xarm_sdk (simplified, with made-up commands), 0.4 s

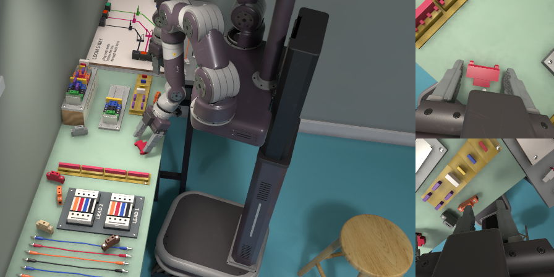R 345 -185 123, 0 0 -100, -34 -94 0, 37. L 298 116 36, 35 37 -86, 73 -69 -1, 67. Base. Camera -127 1296 1378, 12 -69 -72, -95 -28 11
right.set_servo_cartesian([345.4, -184.9, 123.0, -179.8, -0.1, -19.9])
right.set_gripper_position(335)
left.set_servo_cartesian([297.6, 115.6, 36.2, -179.7, -30.5, 46.4])
left.set_gripper_position(610)
base.move(0.0, 0.0, 0.0)

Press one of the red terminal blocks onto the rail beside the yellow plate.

right.set_servo_cartesian([345.5, -184.9, 122.9, -179.8, -0.1, -19.9])
left.set_servo_cartesian([297.5, 115.1, 19.4, -179.9, -30.0, 47.1])
base.move(-0.1, -0.1, 0.0)
